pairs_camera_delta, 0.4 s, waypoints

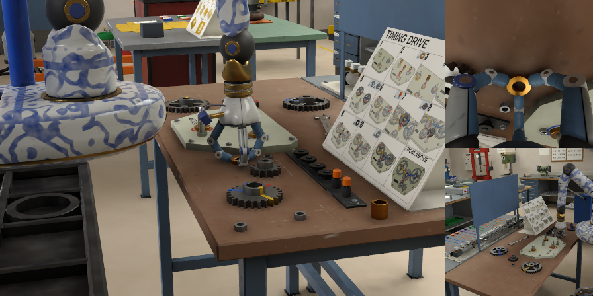R 38 32 1503, 3 96 28, -13 -27 95, 35, tips 0 -26 132, 22 13 131, -21 12 131. Base. Camera 452, -3 -96 -28

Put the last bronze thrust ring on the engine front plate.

position x=-3 y=-58 z=+22 grip=-15 thumb thumb_x=+0 thumb_y=+5 thumb_z=-2 index index_x=-8 index_y=-4 index_z=-3 middle middle_x=+8 middle_y=-5 middle_z=-4 | base forward=+0 left=+0 turn_left=+0.0
